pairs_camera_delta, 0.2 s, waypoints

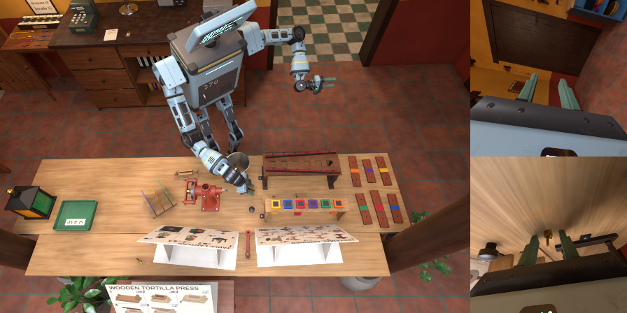R 94 188 1559, 56 44 70, 3 -86 51, 41. L 615 -467 1728, 99 -12 -2, 7 50 86, 42. Base. Camera 1454, -5 -51 -86

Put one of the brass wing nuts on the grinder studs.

R: position x=-1 y=-1 z=+0 rotation rx=-0.2 ry=+0.3 rz=-0.6 grip=-40 | L: position x=+0 y=+0 z=+0 rotation rx=-0.5 ry=-0.2 rz=+0.2 | base forward=+0 left=+0 turn_left=+0.0
